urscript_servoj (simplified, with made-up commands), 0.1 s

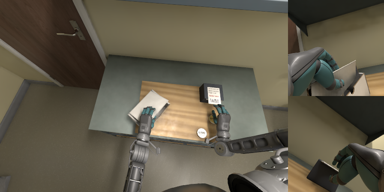R joints 0 74 -89 103 112 105 -26, 249 -494 87, 75 -37 -55, 48 -26 84, 29, tips 16 25 125, 24 69 125, 6 68 125, -10 40 66. L joints -30 -4 -35 105 -35 2 36, 350 -129 136, 50 -59 -63, -72 13 -68, 31, tips 18 -21 125, 21 -67 126, 4 -67 125, -12 -65 122. Torso joints 477. Base. Camera 213 -20 816, 34 -13 -93, -36 -93 0
right: servoj([-0.0077, 1.2848, -1.5452, 1.7892, 1.9570, 1.8328, -0.4587])
right: rq_move(178)
right: set_thumb([0.016, 0.025, 0.125])
right: set_index([0.024, 0.069, 0.125])
right: set_middle([0.006, 0.068, 0.125])
right: set_ring([-0.010, 0.040, 0.066])
left: servoj([-0.5153, -0.0671, -0.6181, 1.8331, -0.6047, 0.0390, 0.6328])
left: rq_move(173)
left: set_thumb([0.018, -0.021, 0.125])
left: set_index([0.021, -0.067, 0.126])
left: set_middle([0.004, -0.067, 0.125])
left: set_ring([-0.012, -0.065, 0.122])
set_torso([0.477])
set_base([0.000, 0.000, 0.0000])

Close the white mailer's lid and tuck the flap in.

right: servoj([-0.0071, 1.2844, -1.5449, 1.7903, 1.9572, 1.8320, -0.4592])
right: set_thumb([0.015, 0.025, 0.125])
right: set_index([0.023, 0.069, 0.125])
right: set_middle([0.005, 0.068, 0.125])
left: servoj([-0.5102, -0.0584, -0.6209, 1.8369, -0.5910, 0.0294, 0.6467])
left: rq_move(178)
left: set_thumb([0.017, -0.022, 0.125])
left: set_middle([0.004, -0.066, 0.125])
left: set_ring([-0.012, -0.064, 0.122])
set_base([0.000, 0.000, 0.0002])
